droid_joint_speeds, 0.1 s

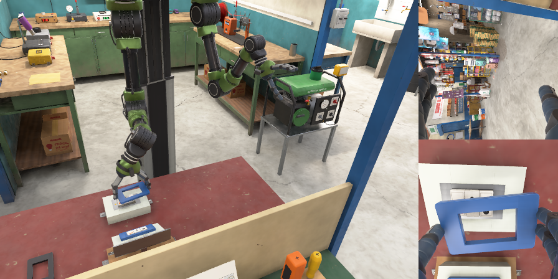R joints 25 3 101 -38 -91 -110, 435 -461 104, 2 1 -100, 18 98 1, 115, tips 0 -65 146, 12 66 146, -12 67 147. L joints 0 16 134 0 -115 0, 621 220 451, 97 0 -26, -26 0 -97, 126, tips 0 75 145, 12 -74 147, -12 -74 147. Torso joints 769. Base. Camera 1279 -858 921, -61 59 -54, 67 74 4

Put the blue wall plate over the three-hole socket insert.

[0.10, -0.02, -0.15, -0.01, 0.08, 0.15, 0.21, 0.000, 0.000, 0.000, 0.000, 0.000, 0.000, 0.000, 0.000, 0.000, 0.00, 0.00, 0.00, 0.00, 0.00, 0.00, 0.00, 0.000, 0.000, 0.000, 0.000, 0.000, 0.000, 0.000, 0.000, 0.000, 0.000, 0.000, 0.000, 0.00]
